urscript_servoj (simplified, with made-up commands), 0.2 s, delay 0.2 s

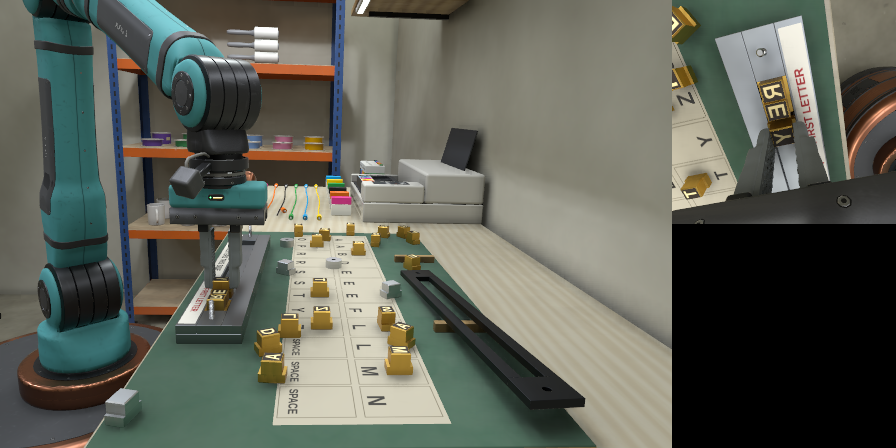R joints 33 -1 116 0 64 -138, 523 -305 56, 0 0 -100, -97 -25 0, 19. Camera 777 -855 263, -19 96 -22, 98 20 3
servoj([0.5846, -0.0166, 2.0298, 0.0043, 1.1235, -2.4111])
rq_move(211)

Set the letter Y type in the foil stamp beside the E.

servoj([0.5900, -0.0057, 2.0359, 0.0042, 1.1063, -2.4165])
rq_move(255)
